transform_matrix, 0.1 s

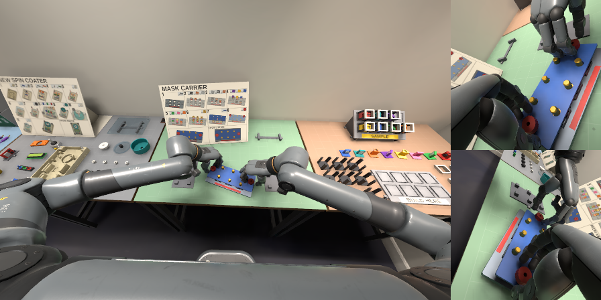R 417 -99 49, 0 -1 -100, 41 91 -1, 34, tips 16 21 123, 26 72 124, 6 72 124, -13 40 67. L 477 69 51, -1 0 -100, -64 77 1, 34, tips 17 -21 124, 26 -72 125, 6 -72 124, -13 -40 66. Base. Camera 125 2 620, 62 2 -78, 3 -100 0
right matrix: -0.912 0.409 0.004 0.417 0.409 0.912 -0.009 -0.099 -0.007 -0.006 -1.000 0.049; gripper: 0.034; thumb: 0.016 0.021 0.123; index: 0.026 0.072 0.124; middle: 0.006 0.072 0.124; ring: -0.013 0.040 0.067
left matrix: -0.769 -0.639 -0.010 0.477 -0.639 0.769 0.002 0.069 0.006 0.008 -1.000 0.051; gripper: 0.034; thumb: 0.017 -0.021 0.124; index: 0.026 -0.072 0.125; middle: 0.006 -0.072 0.124; ring: -0.013 -0.040 0.066
base: 0.000 0.000 0.000

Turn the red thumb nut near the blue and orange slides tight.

right matrix: -1.000 -0.024 -0.001 0.420 -0.024 1.000 -0.008 -0.101 0.001 -0.008 -1.000 0.050; index: 0.025 0.072 0.124
left matrix: -0.411 -0.912 -0.012 0.477 -0.912 0.411 0.006 0.067 -0.001 0.013 -1.000 0.050; thumb: 0.016 -0.022 0.124; index: 0.025 -0.073 0.125; middle: 0.006 -0.073 0.124
